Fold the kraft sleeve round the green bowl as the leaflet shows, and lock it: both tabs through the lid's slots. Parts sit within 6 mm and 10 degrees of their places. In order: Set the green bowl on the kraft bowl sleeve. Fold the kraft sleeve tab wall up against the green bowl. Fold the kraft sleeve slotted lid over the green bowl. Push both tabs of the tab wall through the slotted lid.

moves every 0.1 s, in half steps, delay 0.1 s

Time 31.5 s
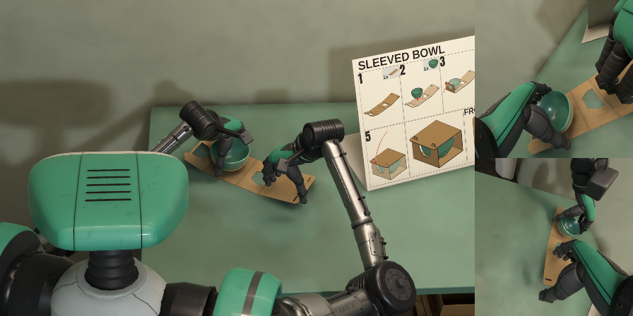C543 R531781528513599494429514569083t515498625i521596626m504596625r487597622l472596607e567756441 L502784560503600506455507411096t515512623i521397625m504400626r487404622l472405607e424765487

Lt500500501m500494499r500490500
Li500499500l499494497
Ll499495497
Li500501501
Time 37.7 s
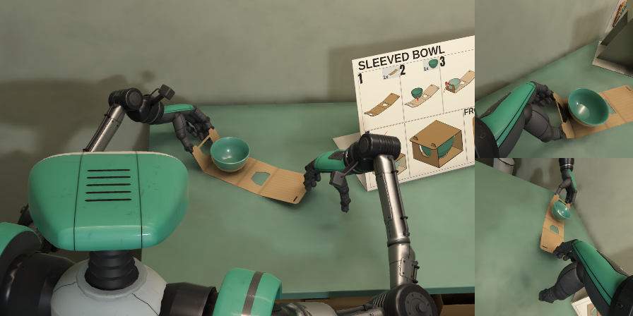C543 R554781523503600499428503570082t515498625i521596625m504595626r487597622l472596607e575756429 L485783570555578469456495410059t515490624i521416625m504416625r488415622l472413609e412765489

R508534499502500502500e504504488
R489528506
R478520511502500502500
R471506516
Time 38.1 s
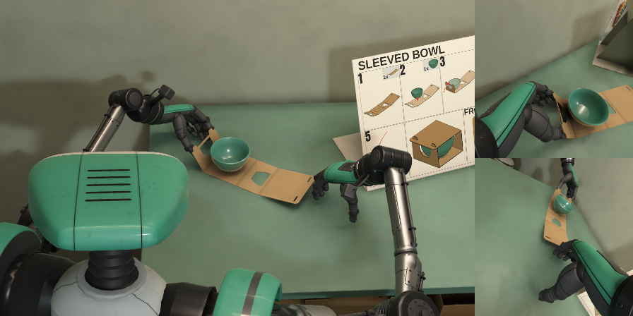C543 R557788523501600500428501570082t515498625i521596625m504595626r487597622l472596607e575757427 L485783570555578469456495410059t515490624i521416625m504416625r488415622l472413609e412765489

R474496514502502502500
R482486510506500511500
R492480503511500520500
R492474503513500524500
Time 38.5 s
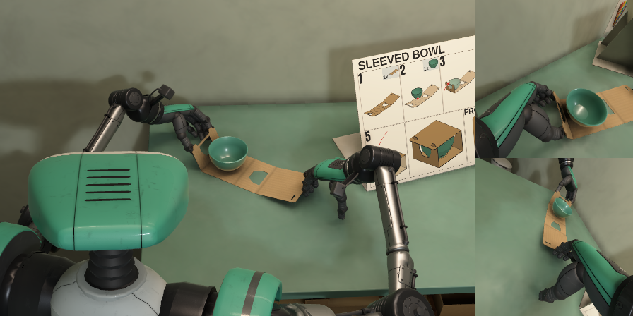C543 R551788526497600503428496570082t515498625i521595625m504595626r487597622l472596607e574759429 L485783570555578469456495411059t515490624i521416625m504416625r488415622l472413609e412765489

R483472508514500526500
R474476514514500528500
R469480518514500526500i501502500
R469488518515500524500
